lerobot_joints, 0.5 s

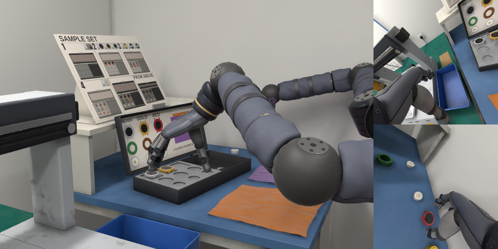R joints 62 117 -76 99 64 -62 67, 269 -738 59, -8 -2 -100, 30 -95 0, 59, tips 15 10 124, 24 84 126, 7 84 125, -10 41 66, -21 39 59. L joints 89 5 -70 85 55 -91 58, 572 -88 166, 0 0 -100, -97 26 0, 96, tips 15 12 123, 21 -106 124, 4 -106 125, -13 -107 122, -28 -104 102. Torso joints 597. Base. Camera 584 754 432, -3 -98 -20, -100 3 0
{"right_j1.pos": 61.5, "right_j2.pos": 117.0, "right_j3.pos": -76.2, "right_j4.pos": 99.0, "right_j5.pos": 64.1, "right_j6.pos": -61.7, "right_j7.pos": 66.9, "right_grip.pos": 61, "right_thumb_x.pos": 14.9, "right_thumb_y.pos": 10.1, "right_thumb_z.pos": 124.4, "right_index_x.pos": 24.2, "right_index_y.pos": 83.6, "right_index_z.pos": 125.6, "right_middle_x.pos": 6.6, "right_middle_y.pos": 83.9, "right_middle_z.pos": 125.4, "right_ring_x.pos": -9.6, "right_ring_y.pos": 40.6, "right_ring_z.pos": 65.7, "right_little_x.pos": -21.4, "right_little_y.pos": 39.1, "right_little_z.pos": 59.2, "left_j1.pos": 89.0, "left_j2.pos": 5.5, "left_j3.pos": -70.3, "left_j4.pos": 85.2, "left_j5.pos": 54.6, "left_j6.pos": -91.1, "left_j7.pos": 58.1, "left_grip.pos": 100, "left_thumb_x.pos": 15.1, "left_thumb_y.pos": 12.0, "left_thumb_z.pos": 123.1, "left_index_x.pos": 21.1, "left_index_y.pos": -105.7, "left_index_z.pos": 124.2, "left_middle_x.pos": 4.0, "left_middle_y.pos": -106.2, "left_middle_z.pos": 125.3, "left_ring_x.pos": -12.5, "left_ring_y.pos": -106.9, "left_ring_z.pos": 121.5, "left_little_x.pos": -28.1, "left_little_y.pos": -104.4, "left_little_z.pos": 102.2, "t1.pos": 597.1, "forward.pos": 0.0, "left.pos": 0.0, "turn_left.pos": 0.0}

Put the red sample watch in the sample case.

{"right_j1.pos": 61.0, "right_j2.pos": 116.4, "right_j3.pos": -76.7, "right_j4.pos": 97.7, "right_j5.pos": 63.2, "right_j6.pos": -62.2, "right_j7.pos": 68.4, "right_grip.pos": 61, "right_thumb_x.pos": 15.0, "right_thumb_y.pos": 10.6, "right_thumb_z.pos": 124.3, "right_index_x.pos": 24.2, "right_index_y.pos": 83.0, "right_index_z.pos": 125.6, "right_middle_x.pos": 6.6, "right_middle_y.pos": 83.3, "right_middle_z.pos": 125.5, "right_ring_x.pos": -9.7, "right_ring_y.pos": 40.3, "right_ring_z.pos": 65.1, "right_little_x.pos": -21.3, "right_little_y.pos": 39.1, "right_little_z.pos": 59.3, "left_j1.pos": 89.1, "left_j2.pos": 5.4, "left_j3.pos": -70.3, "left_j4.pos": 85.1, "left_j5.pos": 54.6, "left_j6.pos": -91.1, "left_j7.pos": 58.1, "left_grip.pos": 100, "left_thumb_x.pos": 15.1, "left_thumb_y.pos": 12.0, "left_thumb_z.pos": 123.1, "left_index_x.pos": 21.1, "left_index_y.pos": -105.7, "left_index_z.pos": 124.2, "left_middle_x.pos": 4.0, "left_middle_y.pos": -106.2, "left_middle_z.pos": 125.3, "left_ring_x.pos": -12.5, "left_ring_y.pos": -106.9, "left_ring_z.pos": 121.5, "left_little_x.pos": -28.1, "left_little_y.pos": -104.4, "left_little_z.pos": 102.2, "t1.pos": 597.1, "forward.pos": 0.0, "left.pos": 0.0, "turn_left.pos": 0.0}
